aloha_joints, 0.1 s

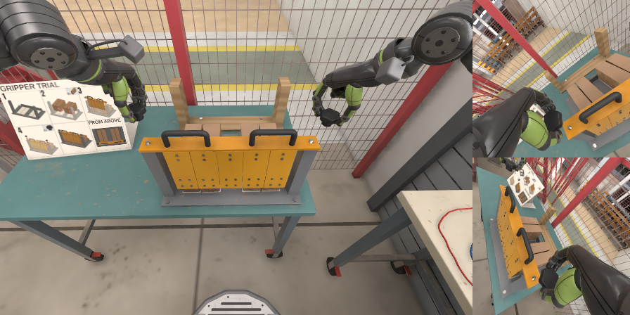R joints 118 61 -107 107 101 -56 5, 489 -218 377, 0 -2 -100, 76 65 -1, 38, tips 16 19 124, 25 70 125, 6 73 125, -10 43 56, -22 42 51. L joints 135 54 -124 116 80 -63 63, 490 230 391, 1 0 -100, -100 0 -1, 39, tips 15 -19 124, 23 -72 125, 6 -73 125, -10 -43 56, -22 -42 51. Torso joints 460. Base. Head 0 50. Camera 100 0 684, 64 0 -77, 0 -100 0
[2.350, 0.949, -2.161, 2.026, 1.405, -1.099, 1.101, 0.40, 0.015, -0.019, 0.124, 0.023, -0.072, 0.125, 0.006, -0.073, 0.125, -0.010, -0.043, 0.056, -0.022, -0.042, 0.051, 2.060, 1.060, -1.876, 1.871, 1.763, -0.985, 0.087, 0.39, 0.016, 0.019, 0.124, 0.025, 0.070, 0.125, 0.006, 0.073, 0.125, -0.010, 0.043, 0.056, -0.022, 0.042, 0.051, 0.460, 0.000, 0.000, 0.000, 0.000, 0.872]

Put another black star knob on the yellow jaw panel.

[2.345, 0.906, -2.167, 2.036, 1.360, -1.177, 1.291, 0.25, 0.015, -0.036, 0.120, 0.023, -0.064, 0.124, 0.006, -0.064, 0.122, -0.010, -0.043, 0.056, -0.021, -0.041, 0.051, 2.034, 1.055, -1.862, 1.848, 1.803, -0.981, -0.001, 0.24, 0.017, 0.036, 0.121, 0.024, 0.062, 0.124, 0.007, 0.064, 0.122, -0.011, 0.042, 0.056, -0.022, 0.042, 0.050, 0.460, 0.000, 0.000, 0.000, 0.001, 0.872]
